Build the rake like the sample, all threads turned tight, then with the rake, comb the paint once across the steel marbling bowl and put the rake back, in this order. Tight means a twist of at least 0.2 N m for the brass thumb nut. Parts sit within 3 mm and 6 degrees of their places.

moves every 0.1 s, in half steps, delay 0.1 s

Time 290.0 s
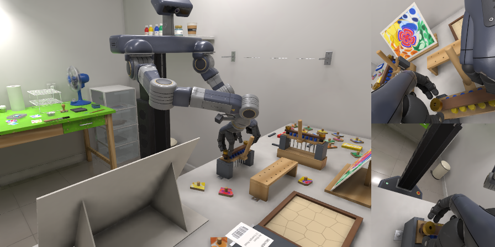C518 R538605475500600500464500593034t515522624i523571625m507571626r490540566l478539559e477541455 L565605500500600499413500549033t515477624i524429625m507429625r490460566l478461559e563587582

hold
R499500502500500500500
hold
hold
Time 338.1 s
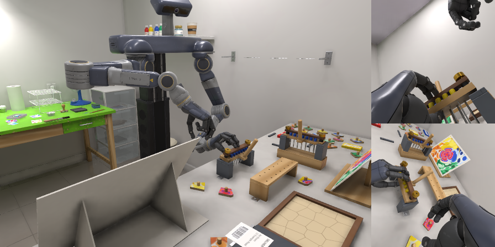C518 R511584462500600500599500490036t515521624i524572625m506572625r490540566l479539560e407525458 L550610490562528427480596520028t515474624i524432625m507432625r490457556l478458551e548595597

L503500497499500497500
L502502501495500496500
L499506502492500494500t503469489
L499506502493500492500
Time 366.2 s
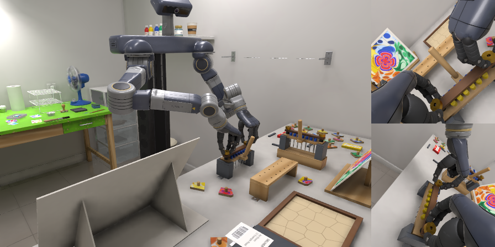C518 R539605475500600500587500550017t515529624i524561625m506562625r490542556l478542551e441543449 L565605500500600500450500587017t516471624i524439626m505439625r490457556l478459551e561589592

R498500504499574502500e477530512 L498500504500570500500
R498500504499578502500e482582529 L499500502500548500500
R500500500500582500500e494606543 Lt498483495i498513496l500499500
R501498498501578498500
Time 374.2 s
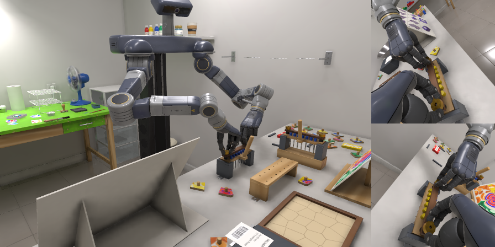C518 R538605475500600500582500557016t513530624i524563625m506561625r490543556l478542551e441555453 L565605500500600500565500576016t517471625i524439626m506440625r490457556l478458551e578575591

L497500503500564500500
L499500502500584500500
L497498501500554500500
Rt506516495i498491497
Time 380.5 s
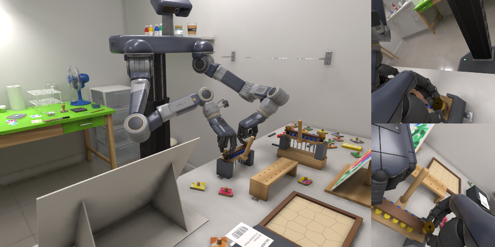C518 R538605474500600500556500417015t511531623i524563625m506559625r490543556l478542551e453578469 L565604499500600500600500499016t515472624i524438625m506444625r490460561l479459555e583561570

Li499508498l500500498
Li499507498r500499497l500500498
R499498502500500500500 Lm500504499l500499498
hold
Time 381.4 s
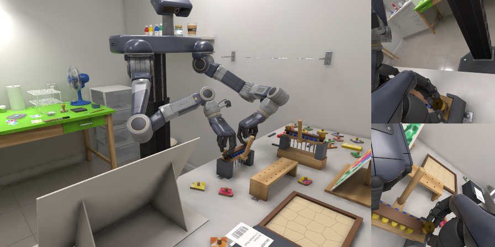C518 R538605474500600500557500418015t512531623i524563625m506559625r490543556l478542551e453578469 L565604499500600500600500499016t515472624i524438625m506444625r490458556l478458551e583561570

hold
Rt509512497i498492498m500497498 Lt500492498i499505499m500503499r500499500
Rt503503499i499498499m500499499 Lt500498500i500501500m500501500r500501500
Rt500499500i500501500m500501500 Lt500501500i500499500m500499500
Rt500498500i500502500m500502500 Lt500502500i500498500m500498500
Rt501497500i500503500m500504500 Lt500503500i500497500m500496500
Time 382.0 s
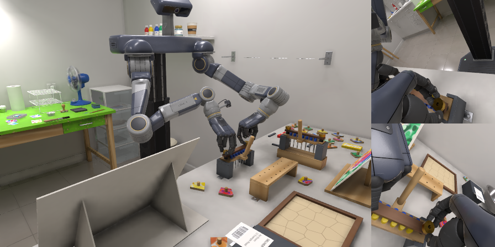C518 R538605474500600500556500417019t511529623i524565625m506561625r490543556l478542551e453578469 L565604499500600500600500499020t515474624i524436626m506442625r490458556l478458551e583561570

Rt501496500i500504500m500506500 Lt500504500i500495500m500494500r500500501
Rt503491501i500507500m500512501r500499502l501498503 Lt500506500i500492500m500484500r500501504l501502503
Rt503494501i500505500r500498506l501498506 Lt500503500m500487500l501502506
Rm500505500r500498504l500499504 Lm500492500r500501507l500501504
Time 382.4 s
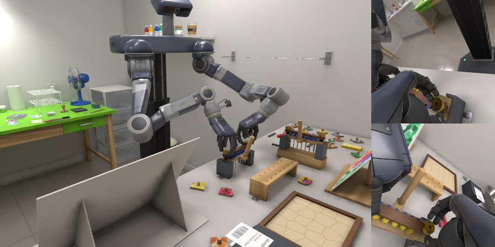C518 R538604474500600500556500417036t514521624i524572625m506573626r490541560l479539555e453578469 L565604499500600500600500499036t515479624i524428626m506427625r490459560l479460555e583561570

Rr500499506l500500502 Lm500499500l500501502
Rt501500500r500499505l500500502 L497498501r500500504l500500502
R501496503500502500500 L497494501r500500502
R501492503500504500500 L499490502r500500502l500500502
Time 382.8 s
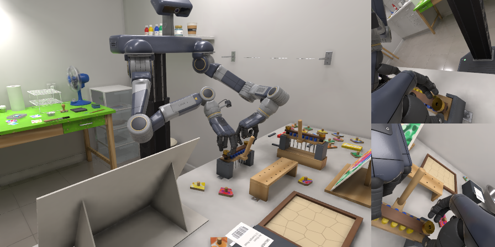C518 R538604474500600500555500417036t515521624i524572625m506572625r490540565l478539557e453578469 L565604499500600500600500499036t515479624i524428626m506427625r490460565l479461558e583561570

R501484503r500500501l500500502 L499482502l500500502
R499478502 L499478502500492500500
R497474501 L497476501500456500500
R497474501l501500501 L497476503500420500500
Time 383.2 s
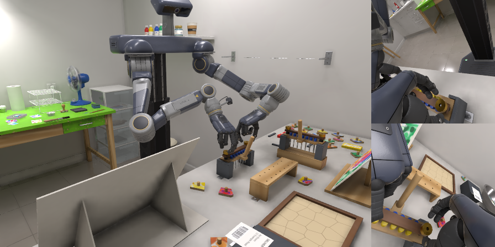C518 R538600474500600500555500416036t515521624i524572625m506572625r490540566l478539559e455577468 L565600499500600500599500513036t515479624i524428626m506427625r490460566l478461559e584562573

R498478504 L500478504500398500500e496542582
R501484503 L501484503500390500500e487544582
R499492502 L497490501500388500500e475546570
R498496499 L496494500499400502500e470542552
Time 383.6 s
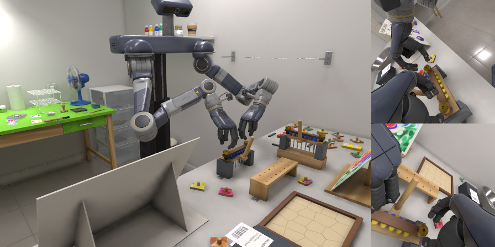C518 R538597475500600500555500416036t515521624i524572625m506572625r490540566l479539560e457576467 L565597499501600500552500585036t515479624i524428626m506427625r490460566l478461559e581572590

L496494500499442502500
L497498501500480500500
hold
hold
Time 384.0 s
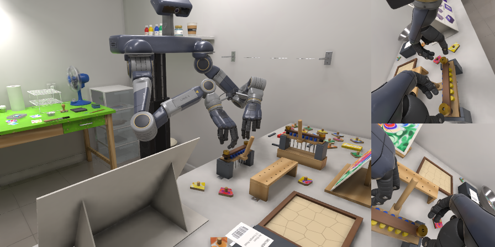C518 R538597474500600500555500416036t515521624i524572625m506572625r490540566l479539560e457576467 L565596499500600500537500593036t515479624i524428626m506427625r490460566l478461559e578575594

hold
hold
R499498502 L500498500
R501498498 L501498498 B498500500
R504500495 L504500495 B496500500
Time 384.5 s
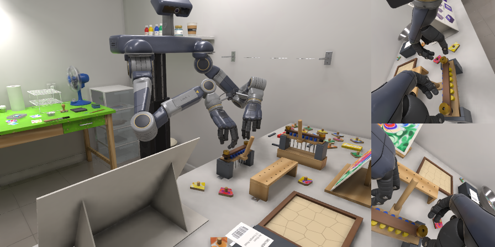C518 R538597474500600500555500416036t515521624i524572625m506572625r490540566l479539560e457575467 L565596499500600500537500593036t515479624i524428626m506427625r490460566l478461559e578574593

R505498494 L505500494 B494500500
R508498493 L508498493 B493500500
R511500490 L511498490 B491500499
R513500486 L513498486 B490500499
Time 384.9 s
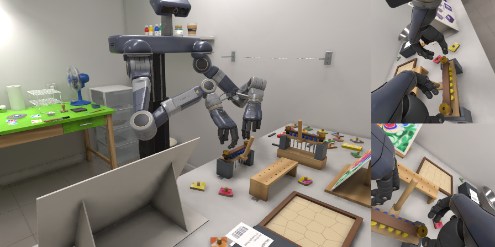C518 R538597474500600500554500416036t515521624i524572625m506572625r490540566l479539560e456575469 L566596499500600500537500593036t515479624i524428626m506427625r490460566l478461559e577573594

R516498485 L513498486 B488500499
R516498483 L516498485 B487500500
R517498481e511486490 L519500482 B486500500
R519498482 L518498480 B485500499
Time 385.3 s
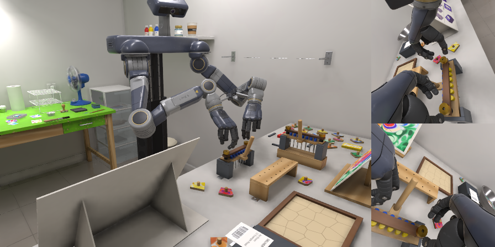C518 R538597474500600500554500416036t515521624i524572625m506572625r490540566l479539560e454573472 L565597499500600500537500593036t515479624i524428626m506427625r490460566l478461559e575572594

R520498480 L520498480 B485500499
R521498479500498500500 L521498479 B484500499
R521500479 L521500479 B484501499
R521500479 L521500479 B484501499
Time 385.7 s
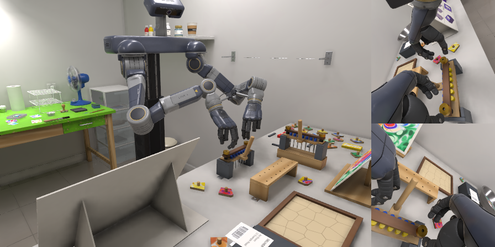C518 R538597474499600500555501416036t515521624i524572625m506572625r490540566l479539560e452571476 L565597499500600500538500593036t515479624i524428626m506427625r490460566l478461559e571569595

R522498479 L522498481 B484500499
R521498479 L522498481 B484500499
R518498480 L518498480500498500500 B485500499
R517498481 L517498481e506482481 B486500500
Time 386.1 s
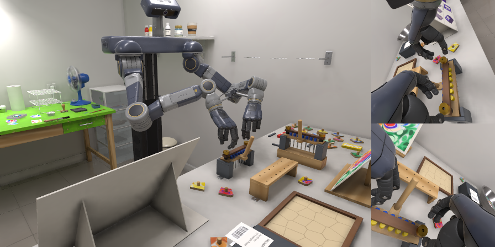C518 R538597474499600500555501416036t515521624i524572625m506572625r490540566l479539560e450569480 L565596499500600500538500593036t515479624i524428626m506427625r490460566l478461559e568566595

R518500484 L516500483e506482483 B487500500
R516500485 L516500485 B488500499
R515498487 L513500486 B489500499
R510498487 L512498488 B490500500
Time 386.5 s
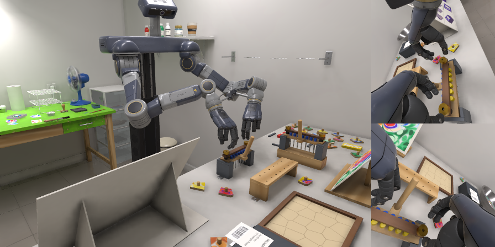C518 R538597475499600500555501416036t515521624i524572625m506572625r490540566l479539560e448567484 L565597499500600500537500593036t515479624i524428626m506427625r490460566l478461559e565563596

R507498490 L509496491 B492500500
R508498493 L507498494 B494500499
Re505490494 L504500495 B496500499
R503500497 L502500496 B498500500
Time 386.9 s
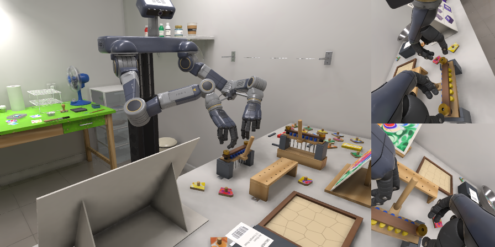C518 R538597475500600500554500416036t515521624i524572625m506572625r490540566l479539560e448565485 L565596499500600500538500593036t515479624i524428626m506427625r490460566l478461559e563562596

hold
L499498502
hold
R497498503
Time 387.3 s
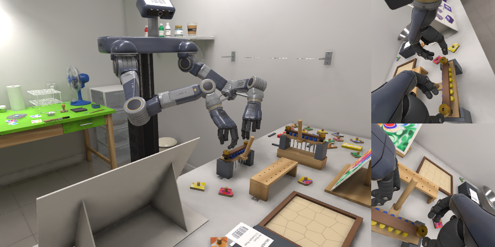C518 R538597474500600500554500416036t515521624i524572625m506572625r490540566l479539560e448565485 L565596499500600500538500593036t515479624i524428626m506427625r490460566l478461559e563562596

hold
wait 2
Lt500502500i499497500m500502499
Lt500510502i498488502m499514491
Lt500522501i496476501m499525475
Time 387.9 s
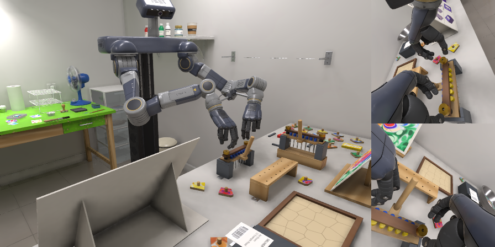C518 R538597474500600500554500416036t515521624i524572625m506572625r490540566l479539560e448565485 L565596499500600500537500593042t515485626i523419627m505437620r490460566l478461559e563562596

Lt501527500i494475499m500523461
Lt500523497i494480496m501514461
Lt500513497i495490497m501504476
hold
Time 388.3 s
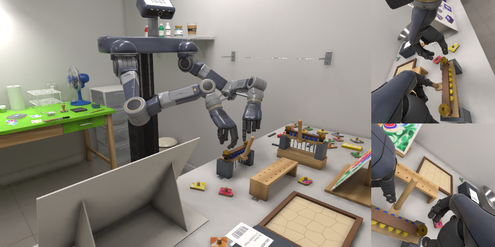C518 R538597474500600500554500416036t515521624i524572625m506572625r490540566l479539560e448565485 L565596499500600500537500593070t515511623i516396624m506456577r490460566l478461559e563562596

Lm500500496
hold
Rt500498501i499503501m500498499
Rt500490502i498512502m499487492
Rt500478501i496522501m499478476
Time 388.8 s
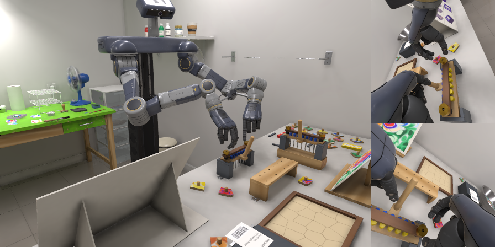C518 R538597474500600500554500416038t515520625i523574626m506571624r490540566l479539560e448565485 L565596499500600500538500593072t515512623i515395624m506456574r490460566l478461559e563562596

Rt500472499i495528498m500474460
Rt500477497i494521496m501485461
Ri495511497m501494478
Rm501500490
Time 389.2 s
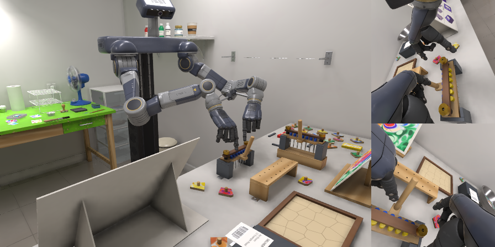C518 R538597474500600500554500416067t515491624i517603625m506543581r490540566l479539560e448565485 L565596499500600500538500593072t515512623i515395624m506456574r490460566l478461559e563562596

Rm500500496
Rt501501500i500499500 Lt500496501i500501500
R497498501501498498500t501510501i500490501 L499498502500492500500t500485501i500509501
R497498501502496496500t500514501i500486501 L499498502501480503500t500484501i500513501
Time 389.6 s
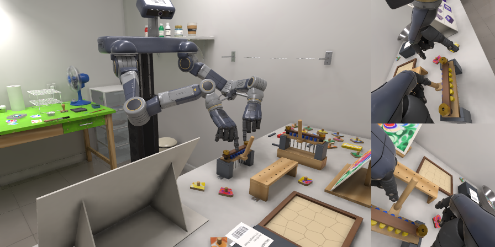C518 R538597474500600500555500416069t515490623i515604624m506543575r490540566l479539560e447565485 L565596499500600500537500593069t515510624i515396624m506456574r490460566l478461559e563563596

R497498501502492495500t500514501i500485501 L497498501502472505500t500487500i500515501
R497498501505492494500t500513500i500486500 L499500502501468507500t500488500i500514500
R496500500506492492500t500513500i500487500 L499498502501466512500t500486500i500513500
R497500501507490490500t500513500i500488500 L499498502501464513500t500486500i500512500
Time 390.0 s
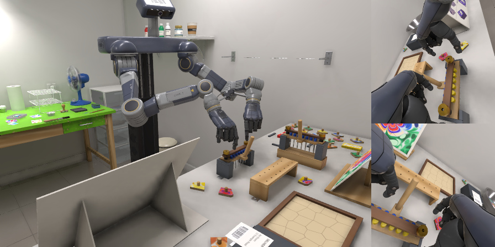C518 R538597474504600503559500419042t515507625i515584625m506543575r490540566l479539560e444567485 L565596499495600501516500599040t515491624i515415625m506456574r490460566l478461559e562565598

R496500498510490487500t500511500i500493500 L501500503500462515500t500498500i500502500
R496498498511490485500t500508500i500495500 L501500503501460518500t501495500i501506500m500501499r500500499l501500499
R496500498514490484500t500501500i500496500 L503500503497456521500t500499500i500505500m500501500r499500500l501500500e494514513
R496502498517488481500t500502500 L503500503495456522500t500497500i500505500r500500501
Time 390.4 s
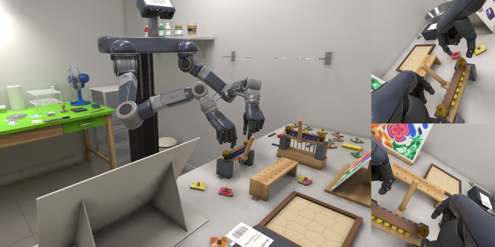C518 R538597474513599511565500424024t515520625i515575625m506543575r490540566l479539560e438571486 L565597499482598498486500599027t515482624i516423625m506456574r490460566l479461559e560568601

R495502498518488480500t500502500i500496500m500500499 L502502505493456525500m500500501r500500501
R495502498518488480500t500501500i499500500 L502502505490454526500t501491499i501508499m500500499r500500499l500500499
R495502498521488479500t500501500i499500500 L501502507488454527500t500500499i499500500m500499500r500500499l500500501
R496504498523488478500e475516513 L500504509486454527500t500494499i500506499m500500499l500500499
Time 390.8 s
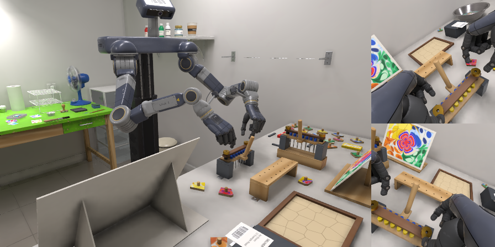C518 R538597474525593527572500430022t515521625i515572625m506543574r490540566l479539560e431576490 L565597499467593483454500589018t516477624i516430625m506457574r490460566l479461559e555576606

R496504498523490478500m500500501 L500504509482454525500t499503500i499497500m500500501r500500501l500500501
R495506496525490478500 L500506509478454525500m500500501
R495506496525490478500 L499508508476456524500t500503501
R497508497525490478500 L500508511475458522500
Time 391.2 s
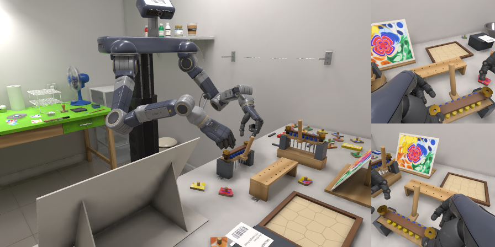C518 R538598474537581545577500437022t515521625i515573625m506543574r490540566l479539560e427579493 L565598500461581457426500567021t515478624i515428625m506457574r490460566l479461560e544587612

R497508497527490479500 L498508510472460518500
R496508498527490479500 L498508510471460515500
R498508499526490481500 L496510509472464514500
R498508499525490483500 L496510509473466512500
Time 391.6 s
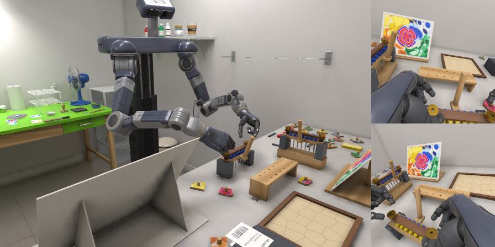C518 R538600474544562565583500444022t515521625i515573625m506543574r490540566l479539560e428582496 L566599501469562428408500539022t515479625i515427625m506457574r490460566l479461560e525596616

R499508497523492484500 L497510507474468510500
R498508499520494485500 L498508505475472506500
R498504499513496491500 L498506505483482503500
R499500502506498496500 L498502504493492501500
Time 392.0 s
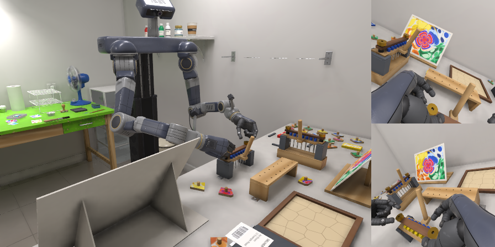C518 R538601473547547575585500447022t515521625i515573625m506543574r490540566l479539560e431583497 L566601501482548414402500521022t515479625i515427625m506457574r490460566l479461560e512599618

hold
hold
hold
hold
R499506502t500502500i501499500 L497506501t500498500
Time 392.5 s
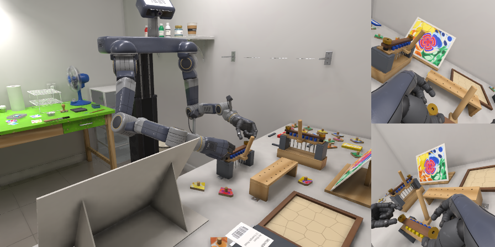C518 R538601473547546576585500448022t515521625i515573625m506543574r490540566l479539560e431583497 L566601501483546413402500519022t515479625i515427625m506457574r490460566l479461560e511599618

R499512502t500507499i501494499m500500499r500500499l500500499 L497512501t500493499i500503500m500500499r500500499l500500499
R498514504500498500500t500502500i500498500m500501500r500500501l500499500 L499514502t500498500i500502501m500499500l501500500
R498514504t500506499i500495499m500500499r500500499 L498514504t500495499i500503500m500500499
R499514502t499498500i499501500m500500501r500500501l500500501 L498516504t500502500i500501500m500500501
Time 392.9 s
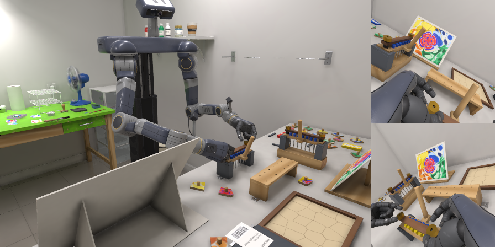C518 R538604473546546576586500449015t515526624i515568625m506543574r490540566l479539560e432583497 L566604501483546413402500519016t515474624i515430625m506456574r490460566l479461560e510599618

R499514502t500498500 L499514502
L499508502
R499502502 L499502502
hold
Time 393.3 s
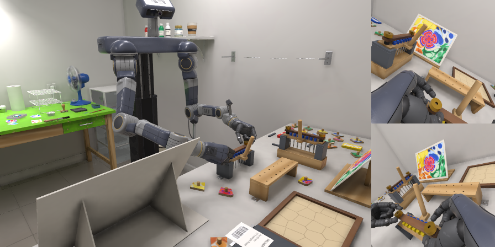C518 R538606473546546576586500449018t515524624i515570625m506543575r490540567l479539560e432583498 L566606501483546413402500519018t515476624i515430625m506457574r490460566l479461560e510599618

Rr500500499
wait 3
R499498502
hold
hold
Rt500505500i500497500 Lt500496500i500504500
hold
Ri500497500 Lt500496500i500504500
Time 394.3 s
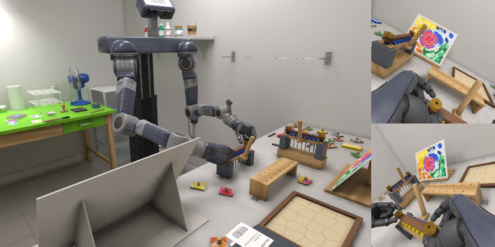C518 R538606473546546576586500449014t515527624i515568625m506543575r490540566l479539560e432583498 L566606501483547413402500519014t515474624i515432625m506457574r490460566l479461560e510599618

Rt500504500i500497500 Lt500496500i500504500
Rt500499500i500497500 Li500504500
Ri500496500 Lt500497500i499500500
Ri500496500 Lt501494499i501507498m500500499
Rt501513497i502489497m500500498r500500499l500500499 Lt502481494i503520493m500500497r500500498l500500498
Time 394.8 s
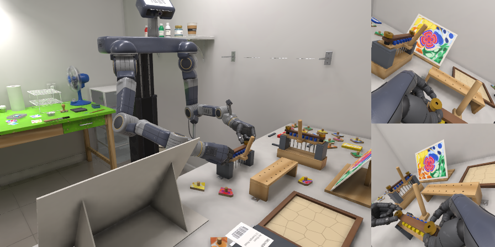C518 R538606473546546576586500448012t515527624i515565625m506543575r490540566l479539560e432583498 L566606501483547413402500519010t515471624i515435625m506457574r490460566l479461559e510599618

Rt502527491i504477491m500500497r500500497l501500497 Lt503469487i506532486r500500497
Rt504536485i506469485m500500497 Lt503467485i506533484m500500497l500500497
R499498502500504500500m500500497r500500497l501501497e492498499 L499498502500504500500t504466485i507534484m500500497r500500497
R498498504500512500500t505535485i506468485m500500497r500500497l501500497 L501498503500512500500m500500497r500500497l501500498
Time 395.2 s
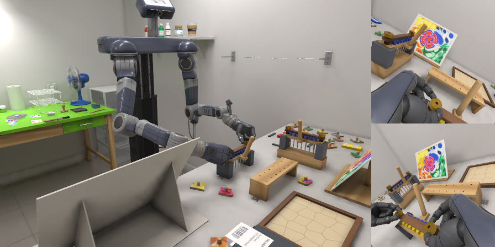C518 R538606474546546576585500448008t515530624i515563625m506543571r490540563l479539557e432583498 L566606501482547413402500520008t516469624i515436625m506456571r490460563l479461557e510599618

R497498503500518500500m500500497 L502498501500520500500t503467485m500500497l501499498
R497498503500520500500m500500497r500500497l500500498 L502498501500522500500t503466484m500500497r500500497l501499498e540494509
R498498504500522500500 L502498501500520500500m500500497l500500498
R497500503500522500500t506534485i506468484m500500497r500501497l500500498 L502498501500520500500
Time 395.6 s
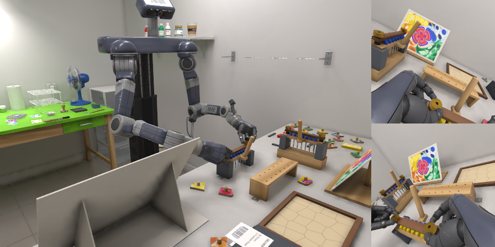C518 R538606474556546569577500437008t514530624i515563625m506543568r490540560l479540554e427587503 L566606501471547417406500534008t517470624i515437625m506456567r490460559l479460554e517598619

R497500503498522499500 L502498501499522502500m500500497r500499498l500500498
R498500504498522499500m500500497l500501498 L502498501499522502500
R498498504500522500500r499501498 L502498501500522500500
R498498504500522500500 L500498500500522500500t501465484m500499498r499499499l500499499
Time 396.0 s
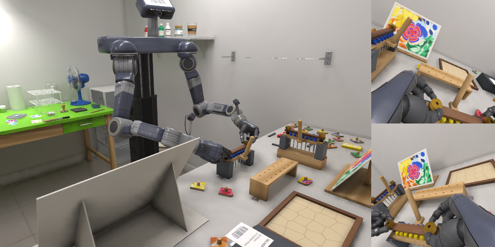C518 R537606474566546559567500426008t513531624i517564625m506543564r490541557l479540552e424591509 L566606501458547422412500547008t517470624i515437625m506456564r490459558l479460552e525596621

R498498504500522500500t507533485i505467483m500501498r499501499l500501499 L501498498500522500500
R498498504498522499500 L501498498500522500500
R499498502499516497500 L498498499499516502500t501464483i506532484r500499499l500499499
R500500504499508497500t508532486i505467484m500501500r500502499 L495498498499508502500
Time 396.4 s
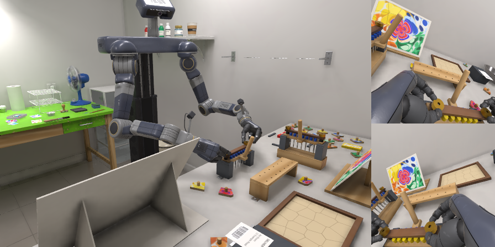C518 R537606474573546550556500417008t512532623i516565625m506544563r490542556l478541551e422594516 L567606502448546428419500559006t513468623i516439624m506455562r490458556l478458551e533593621

R501500503
R501500503500502500500 L494498495500502500500
Lt506468485r500499500
Rt509531487
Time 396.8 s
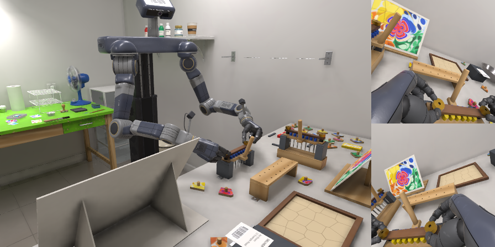C518 R537606474574546549555500417008t513532623i516565626m506545563r490543556l478541551e422594516 L567606502447546429420500560006t513468623i516439624m506455562r490458556l478458551e533592621

L497498501500500500500
hold
Li505529486
R501498503
Lt503480493i503518493
